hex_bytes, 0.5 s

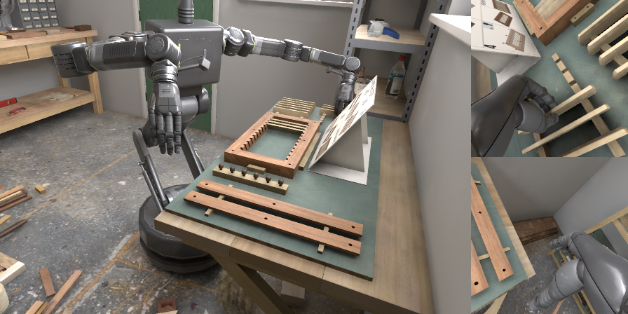R -139 347 735, 0 100 0, 20 0 -98, 96, tips 15 -12 123, 21 106 124, 4 106 125, -13 107 122, -28 104 102. L 524 505 1458, 7 99 15, 40 -17 90, 3, tips 15 -38 125, 24 -56 126, 6 -56 126, -10 -41 65, -21 -39 59. Base. Camera 1333, 2 47 88, 100 -5 0

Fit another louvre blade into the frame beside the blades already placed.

80280480380080080000080080080080080080080080080080080080080080080080A82B6C8800800800FFF8396A96FF7D68C07937EE8BC7798018007C88078067CA800800800
